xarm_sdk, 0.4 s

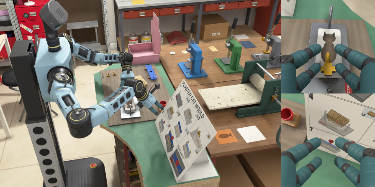R 518 -276 1008, 54 20 -82, 34 -94 0, 21, tips 19 -18 131, 19 18 131, -19 18 131, -19 -19 131. L 415 -10 940, -7 -74 -67, -100 4 5, 19, tips 19 18 131, 19 -18 131, -19 -20 132, -19 20 132. Base. Camera 237 -1409 1903, 14 81 -57, 98 -19 -2
right.set_servo_cartesian([518.4, -276.0, 1008.1, -179.9, -35.1, 19.9])
right.set_gripper_position(156)
right.move_thumb(18.6, -18.4, 131.3)
right.move_index(18.6, 18.3, 130.8)
right.move_middle(-18.6, 18.2, 130.7)
right.move_ring(-18.6, -18.5, 130.8)
left.set_servo_cartesian([414.7, -9.6, 940.5, 175.8, -47.8, -89.4])
left.set_gripper_position(148)
left.move_thumb(18.6, 17.7, 130.9)
left.move_index(18.6, -17.9, 130.8)
left.move_middle(-18.6, -20.1, 131.8)
left.move_ring(-18.6, 19.8, 131.7)
base.move(0.0, 0.0, 0.0)

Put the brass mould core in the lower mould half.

right.set_servo_cartesian([518.5, -276.1, 1008.4, -179.9, -35.1, 19.9])
right.set_gripper_position(158)
right.move_thumb(18.6, -18.4, 130.5)
right.move_index(18.6, 18.5, 130.4)
right.move_middle(-18.6, 18.4, 130.7)
right.move_ring(-18.6, -19.1, 130.5)
left.set_servo_cartesian([412.9, -7.8, 938.5, 175.1, -48.2, -89.7])
left.move_thumb(18.6, 18.4, 130.9)
left.move_index(18.6, -17.8, 130.8)
left.move_middle(-18.6, -10.0, 128.8)
left.move_ring(-18.6, 9.9, 128.5)
base.move(0.0, -0.2, 0.0)
